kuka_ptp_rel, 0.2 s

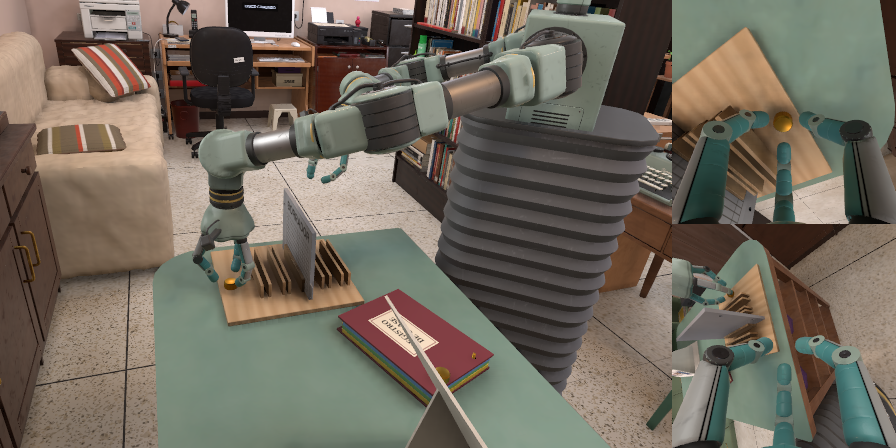R joints 70 7 -86 88 -130 57 -9, 503 193 131, 17 65 -74, -18 -72 -67, 31, tips 0 -23 146, 20 12 147, -20 12 146. L joints 74 55 -95 53 -110 83 15, 528 543 40, 0 0 -100, 76 65 0, 41, tips 0 28 146, 24 -14 147, -25 -14 146. Torso joints 435. Base. Camera 84 1221 567, 29 -84 -46, -93 -36 7

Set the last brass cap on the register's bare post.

R: GRIP(30.4)
L: PTP_REL {A1 -0.91, A2 -0.52, A3 0.28, A4 -1.02, A5 0.39, A6 -0.79, A7 -0.24}
